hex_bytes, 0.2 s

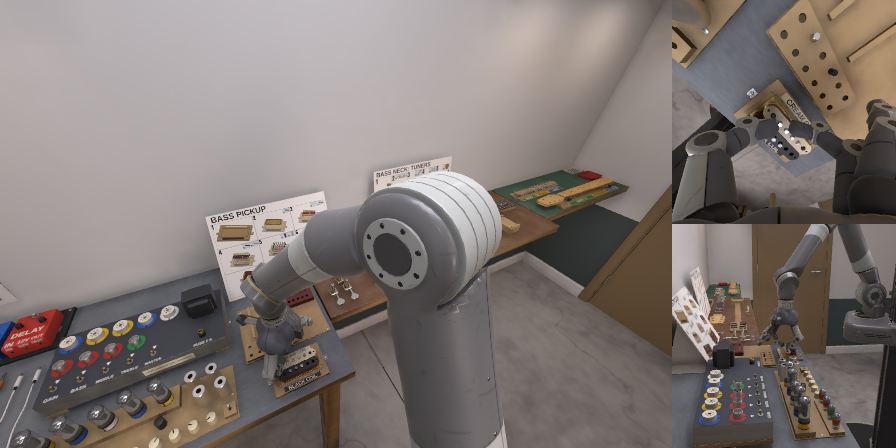R -139 699 365, 1 100 0, 26 -1 97, 12, tips 0 -19 158, 30 111 167, 0 16 160, -30 113 166. Base. Camera 745, 0 58 81, 100 0 0

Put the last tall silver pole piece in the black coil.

A278A98257DC816802EB48008008008008537C280080080080082C7E0800800800
